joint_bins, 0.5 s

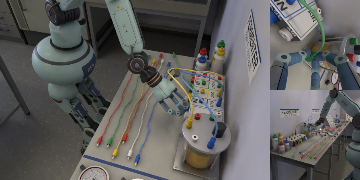R joints 27 38 106 -42 -24 84, 600 -255 127, 74 -12 -66, 26 -86 44, 6, tips 0 -18 146, 6 5 142, -6 5 143. Torso joints 289. Base. Camera 602 -827 756, -23 69 -69, 95 31 -1

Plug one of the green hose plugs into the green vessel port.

141 128 111 115 82 189 8 128 128 128 128 128 128 128 128 128 128 128 128 128
